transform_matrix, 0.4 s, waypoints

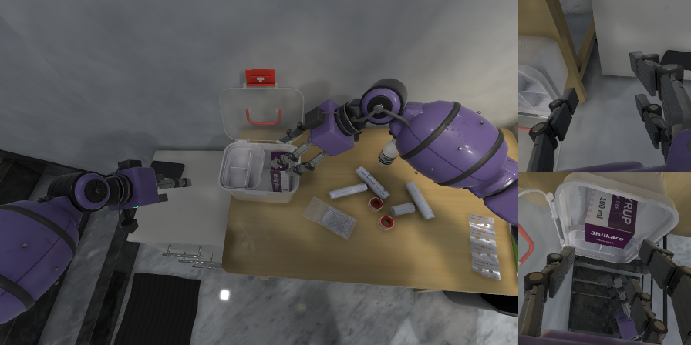R 677 206 192, 0 72 -69, -100 0 0, 74. L 594 506 153, 47 -18 -87, -10 96 -25, 71. Camera 337 186 723, 46 14 -88, 8 -99 -11
right matrix: -0.005 -1.000 -0.001 0.677 -0.692 0.002 0.722 0.206 -0.722 0.004 -0.692 0.192; gripper: 0.074
left matrix: -0.879 -0.103 0.465 0.594 -0.206 0.962 -0.177 0.506 -0.429 -0.252 -0.867 0.153; gripper: 0.071

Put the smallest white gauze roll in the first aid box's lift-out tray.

right matrix: 0.054 -0.998 -0.015 0.661 -0.800 -0.052 0.598 0.123 -0.598 -0.020 -0.801 0.202; gripper: 0.066
left matrix: -0.880 -0.103 0.464 0.594 -0.206 0.963 -0.176 0.505 -0.429 -0.251 -0.868 0.153
